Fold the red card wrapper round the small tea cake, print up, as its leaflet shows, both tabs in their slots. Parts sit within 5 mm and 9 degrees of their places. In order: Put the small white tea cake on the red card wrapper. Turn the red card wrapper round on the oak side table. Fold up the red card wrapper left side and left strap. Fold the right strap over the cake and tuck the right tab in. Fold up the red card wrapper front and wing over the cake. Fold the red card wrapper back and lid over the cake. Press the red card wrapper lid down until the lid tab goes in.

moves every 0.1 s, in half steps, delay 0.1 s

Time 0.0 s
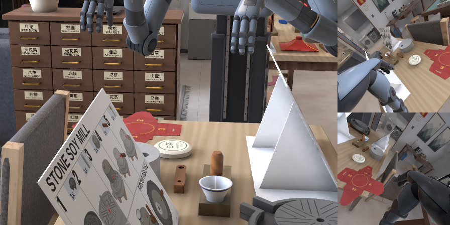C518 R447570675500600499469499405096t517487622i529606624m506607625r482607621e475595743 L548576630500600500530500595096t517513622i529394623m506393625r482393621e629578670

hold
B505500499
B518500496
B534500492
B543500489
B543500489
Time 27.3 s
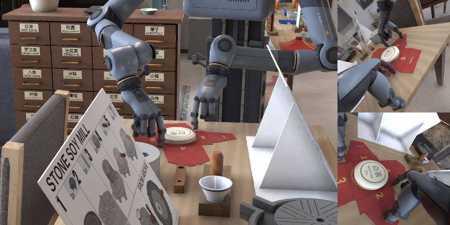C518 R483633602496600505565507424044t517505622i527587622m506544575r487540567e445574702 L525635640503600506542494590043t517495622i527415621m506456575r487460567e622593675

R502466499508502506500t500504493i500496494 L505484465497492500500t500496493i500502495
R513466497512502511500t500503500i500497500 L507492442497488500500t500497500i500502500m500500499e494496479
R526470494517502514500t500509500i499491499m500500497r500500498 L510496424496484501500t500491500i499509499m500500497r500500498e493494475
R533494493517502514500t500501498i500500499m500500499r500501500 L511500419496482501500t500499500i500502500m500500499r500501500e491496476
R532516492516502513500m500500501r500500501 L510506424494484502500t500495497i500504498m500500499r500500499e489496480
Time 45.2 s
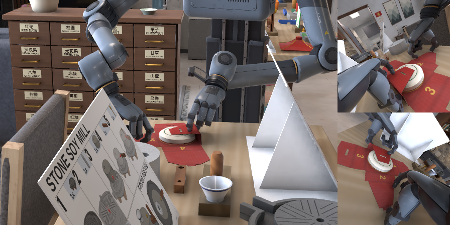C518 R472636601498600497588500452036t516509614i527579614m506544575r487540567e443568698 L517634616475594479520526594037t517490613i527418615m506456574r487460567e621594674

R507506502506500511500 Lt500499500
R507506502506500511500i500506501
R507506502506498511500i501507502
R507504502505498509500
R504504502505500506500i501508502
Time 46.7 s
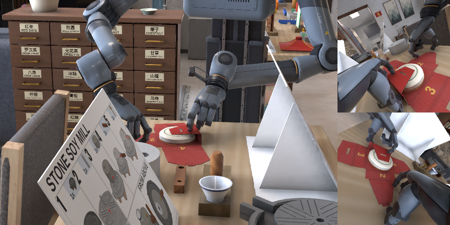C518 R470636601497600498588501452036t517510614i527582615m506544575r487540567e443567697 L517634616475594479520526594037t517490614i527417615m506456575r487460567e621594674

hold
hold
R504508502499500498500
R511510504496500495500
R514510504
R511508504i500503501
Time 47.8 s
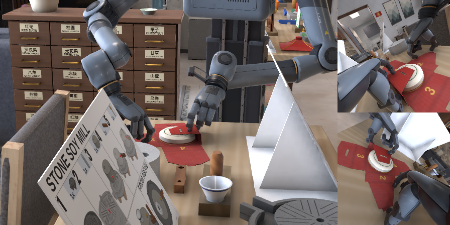C518 R472636601495600498588503452036t517509614i527579614m506544575r487540567e443568697 L517634616475594479520526594036t517490613i527417615m506456575r487460567e621594674

R507506502506500511500i501507502
R507506502506500511500i501508502
R507504502i501509502
R503498503502498499500
R496494501498498494500i501508501 Lt500499500
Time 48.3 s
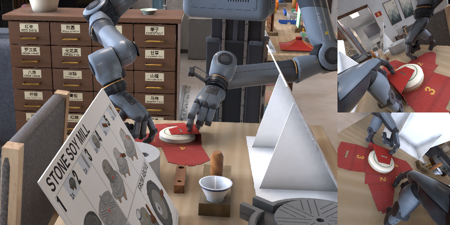C518 R474635602489599502587510452037t517510614i527583616m506544575r487540567e444567695 L517634616475594479520526594037t517490613i527417615m506456575r487460567e621594674

R483494498493500488500
R475498497490502482500i500497499
R480510498495500491500i500495499
R493518498503500503500i500495499
R500514497
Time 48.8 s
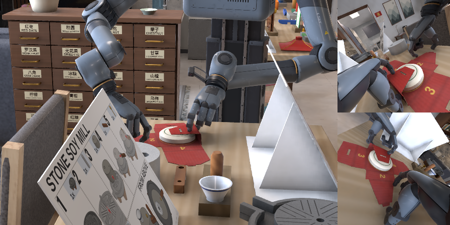C518 R470636601498600497588500452038t517510614i527585615m506544575r487540567e443568698 L517634616475594479520526594037t517490613i527417615m506456575r487460567e621594674

hold
Ri500500501
hold
hold
R506508501499500498500
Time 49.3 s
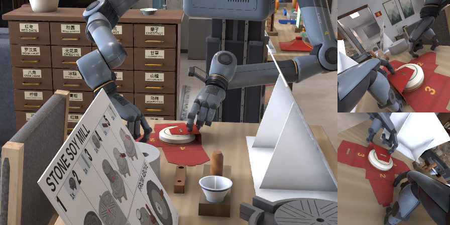C518 R470636601497600498588501452037t517510614i527583615m506544575r487540567e443568697 L517634616475594479520526594036t517490613i527417615m506456575r487460567e621594674

R511510501496500495500
R514510504
R512508505 Lt500501500
R510508502504500505500i500504501
R510506502505500506500e499492493
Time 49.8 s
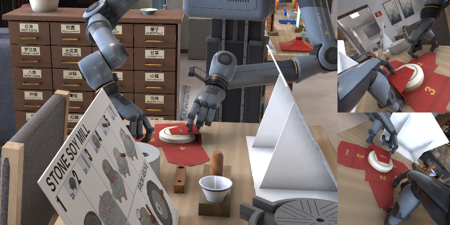C518 R472637601499600495588498452036t516509614i527580614m506544575r487540567e443569698 L517634616475594479520526594037t517490613i527417615m506456575r487460567e621594674

R508506504506500508500i500505501
R507506502506500511500t502502499i501506502
R508506501506500511500t502503499
R507504502506500511500t501501500i501507502
R507506502506500511500
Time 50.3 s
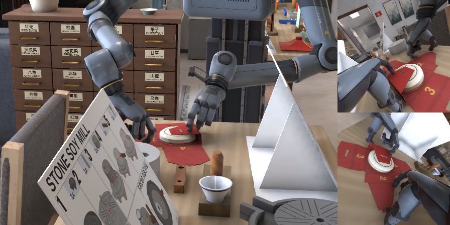C518 R473636601492600500587507452035t518510613i527580614m506544575r487540567e443567696 L517634616475594479520526594037t517490613i527417615m506456574r487460567e621593674

R504504502t500499500i501508501
R503498503500500500500i501508502
R496492501498500494500
R485492497493500485500
R476498496490500482500i500497499 Lt500499500
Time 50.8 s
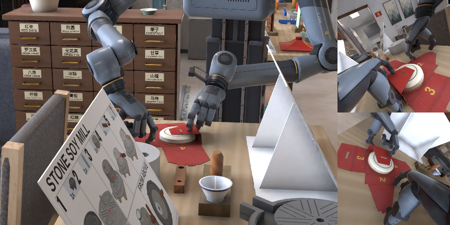C518 R473634602493600500588506452040t518510613i528588617m506544575r487540567e443566696 L517634616475594479520526594037t517491613i527417615m506456575r487460567e621594674

R480512498496500493500i500495498
R490520498503498503500
R499514498
Lt501500500
Ri500500501
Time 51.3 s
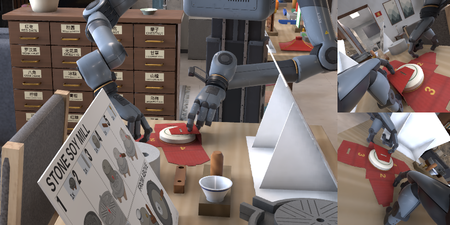C518 R470636601497600498588501453037t518510613i527583614m506544575r487540567e443567697 L517634616475594479520526594036t517490613i527417615m506456574r487460567e621593674

Li500502500
hold
R500506500i500500501
R506508501499502498500
R513508503496502495500
R514508504
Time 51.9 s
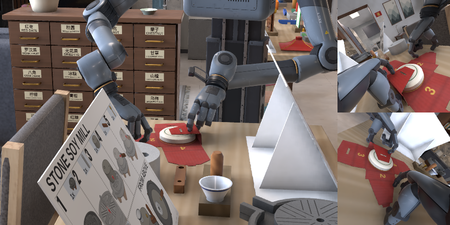C518 R471636601499600496588499452036t518510613i527580615m506544575r487540567e443568698 L517634616475594479520526594037t517490613i527417615m506456575r487460567e621593674

R511508504
R511508504504500505500i500503502
R510506502505500506500t500501500i500504502
R510506502506500508500t501502500 Li500502501
R510506502506500511500i500506502
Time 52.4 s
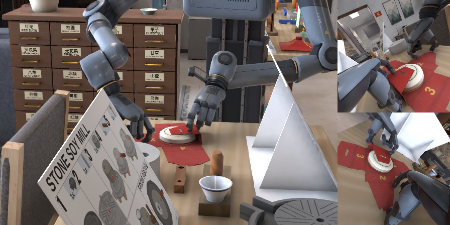C518 R472636601497600497588501452037t516508614i527579615m506544575r487540567e443568698 L517634616475595479520526594037t517490613i527418615m506456574r487460567e621593674

R510506502506498511500t502503500 L503506500
R510506502506498511500i501507502 Lt501500501
R507506502506500511500t501501500i501508501
R505506503t500499500 Li500502500
R503500503500500500500i501509501 Lt500500499
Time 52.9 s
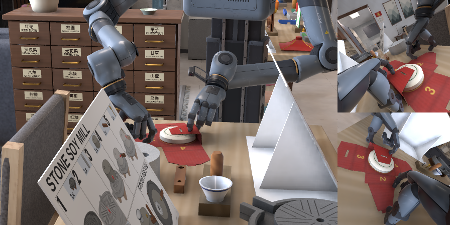C518 R473636602489599501587510452034t518511614i527580615m506544575r487540567e444566695 L517634616475594479520526594037t517490614i527417615m506456575r487460567e621593674

R497492503498500494500 Lt500500499
R483492498493500485500
R476498496490500482500i500497500 L500506500
R482510497496500493500i500495499
R492520496503500503500i500495499
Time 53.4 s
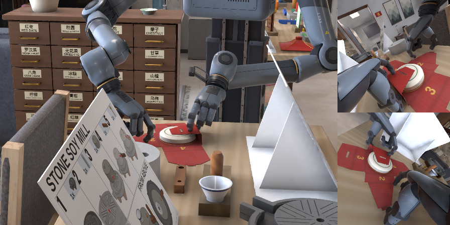C518 R471634602498600497588500452040t518510614i528588616m506544575r487540567e442567698 L517634616475594479520526594037t517490613i527418615m506456575r487460567e621593674

R499516498 Li500501500
Ri500499500
hold
hold
hold
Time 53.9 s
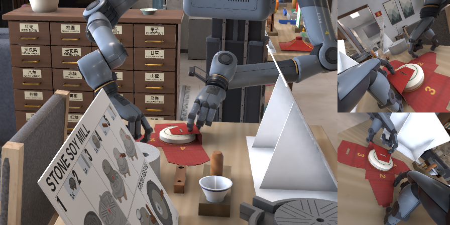C518 R470636601497600497588501452037t518510614i527583614m506544575r487540567e443567697 L517634616475594479520526594037t517490613i527417615m506456575r487460567e621593674

R501508502496500495500i500499501
R504510502494500489500
R505508503496500493500 L500506500
R510508502
R510508502501500502500
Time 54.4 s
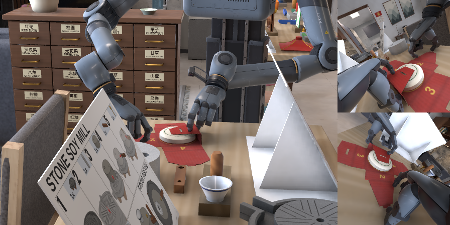C518 R471636601502600494588495452037t517510613i527582615m506544575r487540567e443568698 L517634616475594479520526594037t517490613i527417615m506456575r487460567e621593674

R510508502504500505500
R506506501506500508500i500501500
R506506501506500511500t501501500i500502500 Lt500500501
R505506503506500511500
R505504503506500511500i500503501e496490493
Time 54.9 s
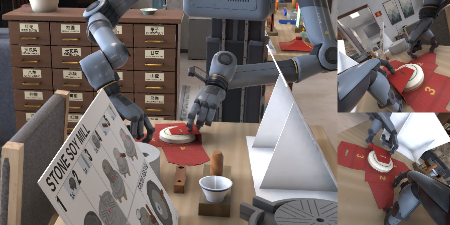C518 R472636601497600497588501452037t517509614i527580614m506544575r487540567e444568697 L517634616475594479520526594037t517490613i527417615m506456575r487460567e621593674

R505504503506500511500i501504502
R505502503505500509500
R504496502503500503500t501502500
R498490501500500497500i501505502 Li500502501
R486492499494500489500
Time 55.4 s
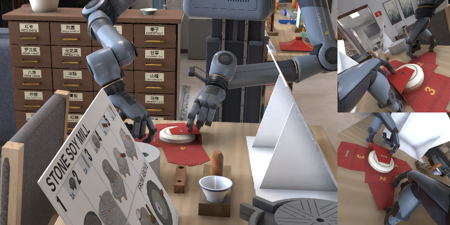C518 R473635602491600501587509452037t517509614i527582615m506544575r487540567e443566696 L517634616475594479520526594037t517490614i527417615m506456575r487460567e621594674

R476498496490500482500t501502499i500500499 Lt501499499
R480510498t500500499i500498499
R494518499500500500500t500499500
R502516499
Ri500499500
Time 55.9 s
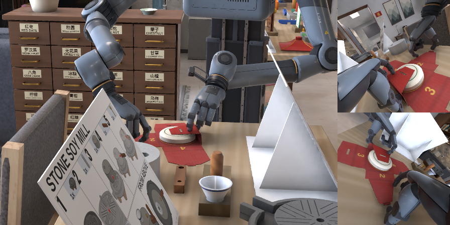C518 R470636601499600496588499452036t518511613i527583615m506544575r487540567e443567698 L517634616475594479520526594037t517490613i527418615m506456575r487460567e621594674

hold
hold
R503506500499500496500 Lt500500501
R508508501495500491500 L503508500
R511508501 Li500501500
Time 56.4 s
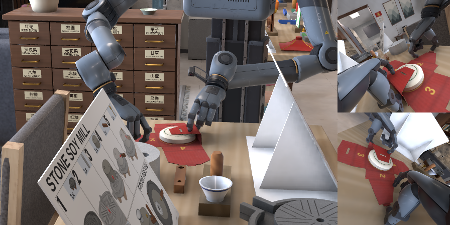C518 R470637601500600496588498452036t518510614i527581615m506544575r487540567e443567697 L517634616475594479520526594036t517490613i527417615m506456575r487460567e621594674

R510508502
R511508501503500503500
R508508501504500505500 Li500502500
R508506501505500506500
R507506502505500509500 Lt500500499i500502500
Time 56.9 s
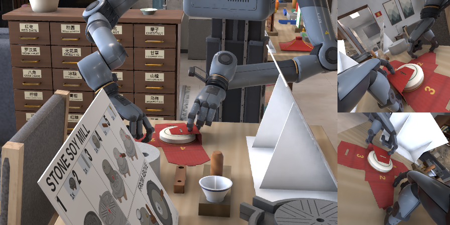C518 R472637601500600495588498452037t517510614i527581615m506544575r487540567e443568698 L517634616475594479520527594037t517490614i527417615m506456575r487460567e621594674

R507504502506500511500i500502501
R507504502507500512500i500503501 Li500503500
R507504502506500511500
R507502502505500509500t500501500i500504502
R504496502503500503500i500505502
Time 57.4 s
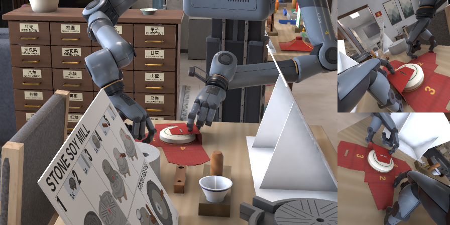C518 R473636601491600500587508452036t517509614i527580614m506544575r487540567e443566695 L517634616475594479520526594037t517490613i527417615m506456575r487460567e621594674

R498490501499498496500i500506502
R484492500493500488500
R476498496492500484500i500499499
R482510497
R496518498i500497499
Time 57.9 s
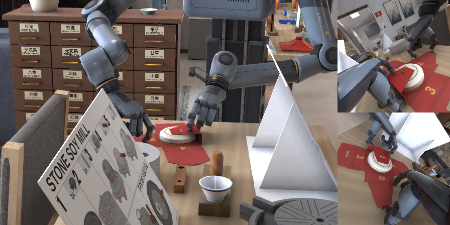C518 R470635601499600497588499452037t517510614i527584616m506544575r487540567e443567697 L517634616475594479520526594037t517490613i527417615m506456575r487460567e621594674

R502516499501500502500 Li500503501
R500506500
hold
hold
R503506503
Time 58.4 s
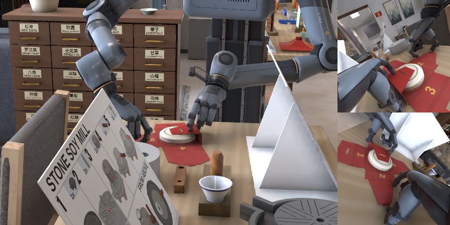C518 R470636601499600497588499452036t517510614i527582615m506544575r487540567e443567697 L517634616475594479520527594036t517490613i527417615m506456575r487460567e621594674

R508506504501500504500i500500501
R514506504502500506500i500501501
R517506505505500506500 Li500502500
R514506504505500509500i500504501
R513506503504500507500
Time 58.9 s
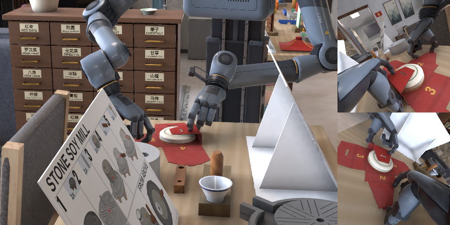C518 R472636601496600498588502452036t517510614i527580614m506544575r487540567e443567697 L517634616475594479520527594036t517490613i527418615m506456575r487460567e621594674

R511506504i501505502
R511506504i501506502
R510508502500500497500i501506502
R508508504498500494500i501507501
R505508503497500490500
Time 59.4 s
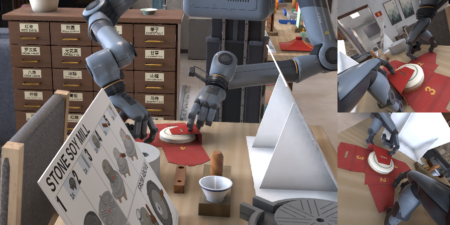C518 R474636602494600498588504452037t516509614i527580615m506544575r487540567e443567697 L517634616475594479520527594036t517490613i527418615m506456575r487460567e621594674

R504506502494500487500t502502500
R503506500493500488500i500504501
R503504500494500489500i500499500e495502509
R500496500499504496500i499496499
R495488497504508502500t501502500
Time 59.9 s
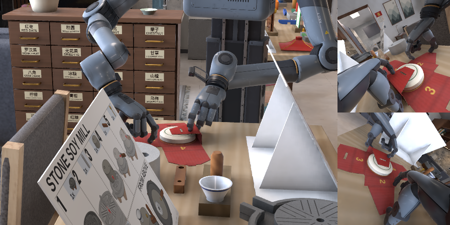C518 R475636602504600493588493452039t517510614i527587616m506544575r487540567e442569700 L517634616475594479520527594037t517490613i527417615m506456574r487460567e621594674

R481488492500514500500
R471498490496518495500t499499500
R477512485492522496500
R488520479492524499500
R497516484496516501500
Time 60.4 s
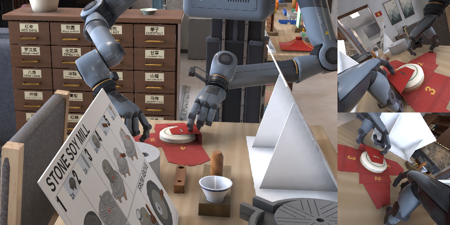C518 R470636599504599490578490439037t517510614i527583615m506544575r487540567e441569702 L517634616475594479520527594036t517490613i527418615m506456574r487460567e621594674

hold
hold
hold
hold
Rt499499501
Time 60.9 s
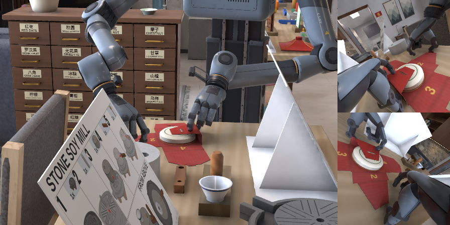C518 R470636598503599488575490435037t518510613i527583615m506544575r487540567e441570703 L517634616475594479520527594037t517490613i527417615m506456575r487460567e621594674

R503508497497502500500
R511508491496510501500
R518508490497512503500t498500501
R521508494
R514506499499502498500
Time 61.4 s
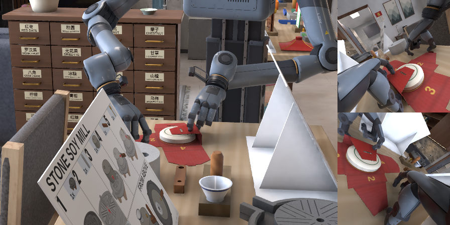C518 R472636596500599487571490430038t516509614i527583615m506544575r487540567e442570703 L517634616475594479520527594037t517490613i527417615m506456575r487460567e621594674

R507502499t501501500 L500506500
R503496500t502501500
R503484500t503501500
R506470501t503501500
R513458503t504501500
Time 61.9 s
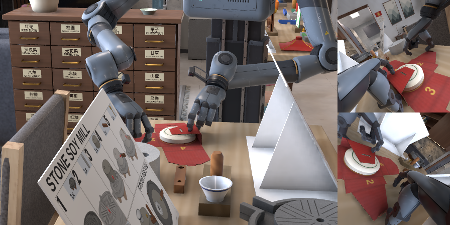C518 R473633596501599486571489430038t515509614i527583615m506544575r487540567e442570704 L517634616475594479520526594036t517490613i527418615m506456575r487460567e621594674

R524454504 Lt500500501
R536456506
R544462510t504502499
R551474515 Lt501500500
R554488518
